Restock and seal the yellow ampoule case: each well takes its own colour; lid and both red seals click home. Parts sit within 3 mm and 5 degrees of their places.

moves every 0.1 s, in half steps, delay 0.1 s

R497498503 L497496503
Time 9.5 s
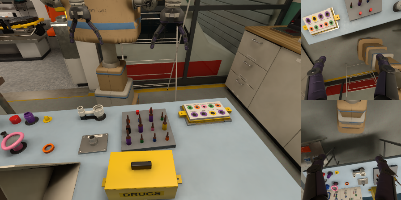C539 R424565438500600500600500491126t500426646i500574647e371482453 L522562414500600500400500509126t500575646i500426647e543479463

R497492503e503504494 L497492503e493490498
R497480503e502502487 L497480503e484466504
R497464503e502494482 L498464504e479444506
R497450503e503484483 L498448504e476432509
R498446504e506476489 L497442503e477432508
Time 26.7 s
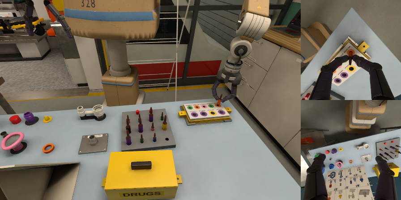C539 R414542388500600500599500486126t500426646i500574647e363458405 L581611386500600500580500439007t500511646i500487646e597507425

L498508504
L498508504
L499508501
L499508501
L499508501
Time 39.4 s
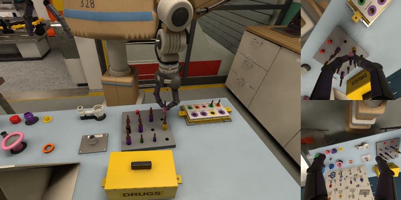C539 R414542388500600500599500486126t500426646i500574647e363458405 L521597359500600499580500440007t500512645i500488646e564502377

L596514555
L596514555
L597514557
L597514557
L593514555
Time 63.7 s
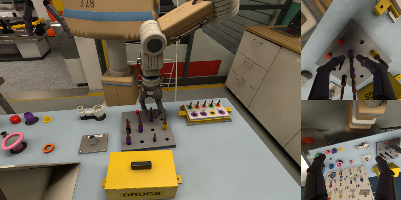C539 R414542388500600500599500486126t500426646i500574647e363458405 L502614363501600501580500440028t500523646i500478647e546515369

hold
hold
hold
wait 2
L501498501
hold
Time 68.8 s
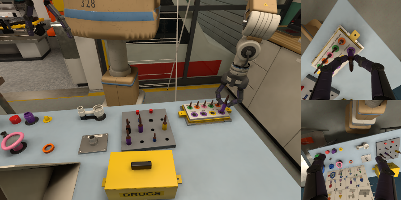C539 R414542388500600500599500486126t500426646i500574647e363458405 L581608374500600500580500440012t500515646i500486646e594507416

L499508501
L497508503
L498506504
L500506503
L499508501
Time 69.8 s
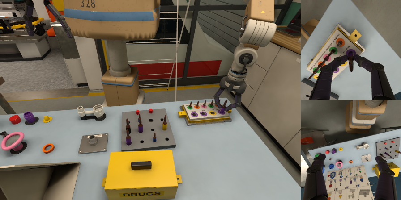C539 R414542388500600500599500486126t500426646i500574647e363458405 L581613374500600500580500440012t500515646i500486646e593508414

L497500503
hold
hold
Lt500491497i500512496
L499494501t500497499i500504499
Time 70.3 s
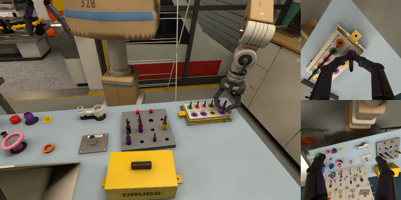C539 R414542388500600500599500486126t500426646i500574647e363458405 L581614374500600500580500440012t500515646i500486646e593508413

Lt500501500i500499500
L496490501t500503500i500497500
L476476495t500505500i500496500
L449464487t500507500i500493500e494488479
L420468477t500504500i500495500e481488454
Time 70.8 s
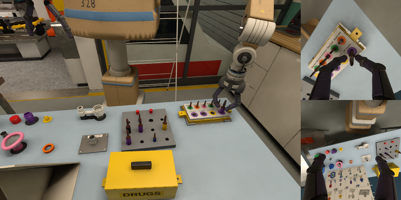C539 R414542388500600500599500486126t500426646i500574647e363458405 L577610373500600500580500440023t500521646i500481647e593507412

L400480467e468494431
L386490464e454498414
L388494466e446500414
L388494466e439506418
L386496464e429510419
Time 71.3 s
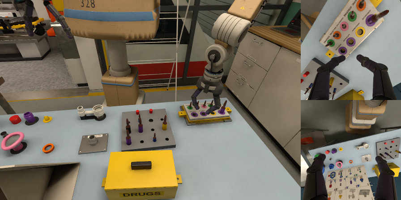C539 R414542388500600500599500486126t500426646i500574647e363458405 L550608363501600500580500440028t500523646i500478647e581506392

L385498466e420512421
L388502466e414510427
L388506466
L395510467
L427524478
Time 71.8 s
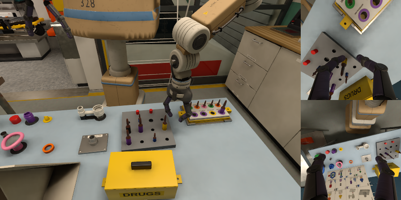C539 R414542388500600500599500486126t500426646i500574647e363458405 L521609353500600500580500440028t500523646i500478647e560510375

L463536490
L489526500
hold
hold
hold
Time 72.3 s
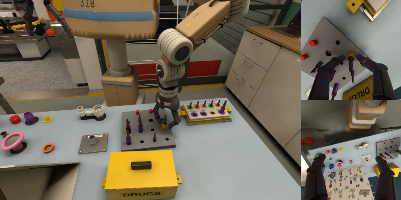C539 R414542388500600500599500486126t500426646i500574647e363458405 L516615352500600500580500440028t500523646i500478647e555513372

hold
hold
L501496501
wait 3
L498498504t500495500i500506500
L497498503
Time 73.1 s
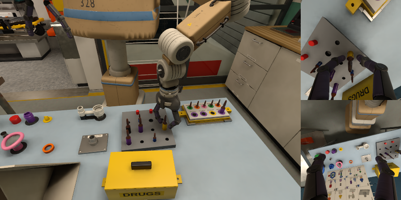C539 R414542388500600500599500486126t500426646i500574647e363458405 L517615351500600500580500440028t500523646i500478647e555513373

L497498503t500495500i500506500
Lt500495500i500506499
Lt500495500i500506499
Lt500499500i500503499
Lt500496498i500508497
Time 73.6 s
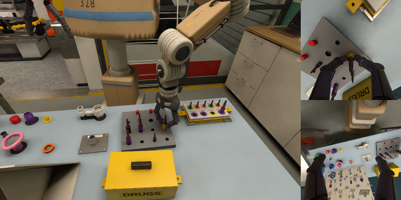C539 R414542388500600500599500486126t500426646i500574647e363458405 L517615351500600500580500440014t500516647i500485647e555514373

L500494503t500492496i500514494
L500476503t500489495i500517493
L501452504i500516493
L513430507
L527420513
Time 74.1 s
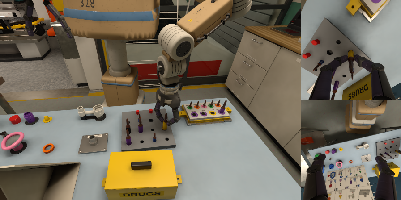C539 R414542388500600500599500486126t500426646i500574647e363458405 L517609352500600500580500440012t500515645i500486646e558509374

L553436524
L578460533e569470544
L594484538
L598498540
L599504541
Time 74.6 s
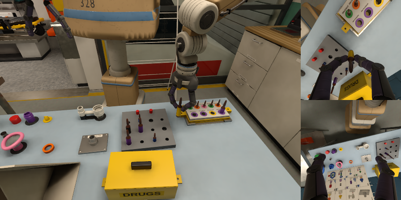C539 R414542388500600500599500486126t500426646i500574647e363458405 L535598359500600500580500440012t500515645i500486646e576503386

L598506540
L597506538
L595506539
L594512538
L585518535
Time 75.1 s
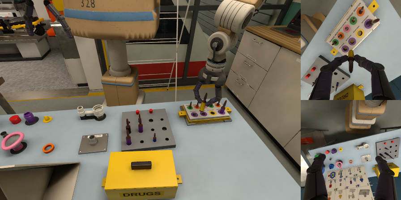C539 R414542388500600500599500486126t500426646i500574647e363458405 L560600369499600500580500440012t500515645i500486646e591505407

L557526526
L531532515
L510522505
hold
hold
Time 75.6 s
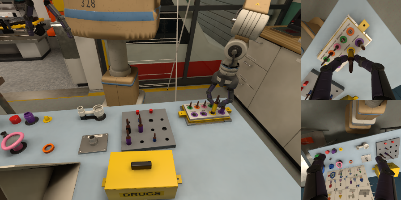C539 R414542388500600500599500486126t500426646i500574647e363458405 L571607373500600500580500440012t500515645i500486646e593506411

L498496504
hold
L497498503
L496500504
L496504504
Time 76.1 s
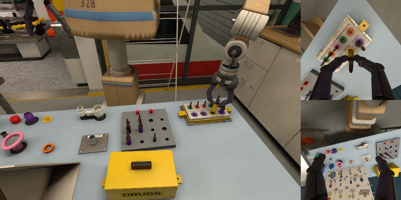C539 R414542388500600500599500486126t500426646i500574647e363458405 L571607373500600500580500440012t500515645i500486646e593507411

L497506503
L499508501
L499508501
L498506504
L498506504
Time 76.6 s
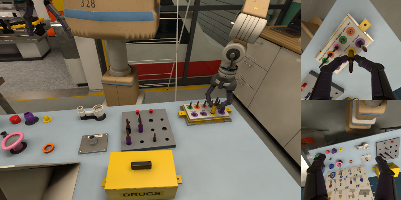C539 R414542388500600500599500486126t500426646i500574647e363458405 L571610373500600500580500440012t500515645i500486646e592507410

L499506501
L499508501
L497508503
L498508504
L499506501
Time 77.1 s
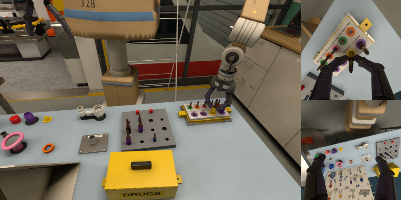C539 R414542388500600500599500486126t500426646i500574647e363458405 L571613373500600500580500440012t500515645i500486646e592508409

L499506501
hold
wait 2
Lt500495498i500508497
L497494503t500501500i500501500
Lt500502500i500498500
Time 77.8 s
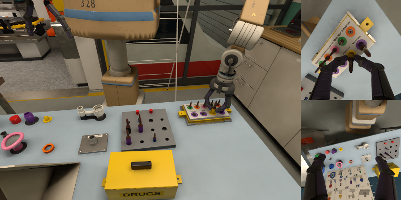C539 R414542388500600500599500486126t500426646i500574647e363458405 L571614373500600500580500440013t500516646i500486646e591508409

L496490501t500504500i500496500
L486470500t500506500i500493500e499486493
L469450493
L438452484t500502500
L412468476
